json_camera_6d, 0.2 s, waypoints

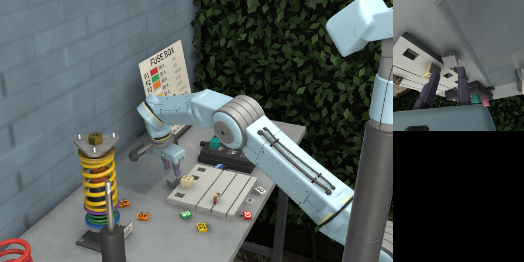R -84 104 1494, 15 81 56, -66 -34 67, 37. Base. Camera 819, 1 -90 -44
{"arm": {"position": [-0.084, 0.104, 1.494], "rotation": [-0.738, 0.471, -0.482, -0.657, -0.338, 0.674], "gripper": 0.037}, "base": [0.000, 0.000, 0.000]}

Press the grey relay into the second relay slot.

{"arm": {"position": [-0.084, 0.107, 1.495], "rotation": [-0.735, 0.477, -0.482, -0.660, -0.340, 0.670], "gripper": 0.037}, "base": [0.000, 0.000, 0.000]}
